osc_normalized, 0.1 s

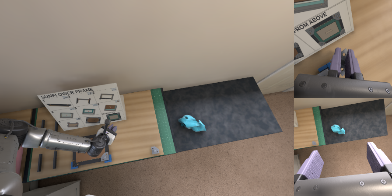R 277 -401 674, 52 12 -85, 34 -94 8, 94. L 306 237 103, 65 -12 -75, -31 -94 -12, 12. Base. Head 10 68. Camera 216 10 933, 36 6 -93, 17 -99 0

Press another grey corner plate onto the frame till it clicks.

[0.000, 0.000, 0.000, 0.000, 0.000, 0.000, -1.00, -0.072, 0.159, 0.000, -0.020, 0.009, -0.025, 0.87, 0.000, 0.000, 0.000, 0.000, 0.000]
